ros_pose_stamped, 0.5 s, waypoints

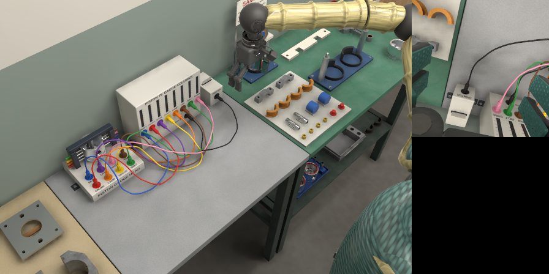R 710 -288 216, 0 0 -100, 14 99 0, 112. Camera 131 654 1174, 41 -52 -75, -78 -63 0
pose: {position: {x: 0.7103, y: -0.2880, z: 0.2163}, orientation: {x: 0.068, y: 0.998, z: 0.001, w: 0.001}}
gripper: {position: 0.1120}

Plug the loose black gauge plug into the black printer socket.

finished: true
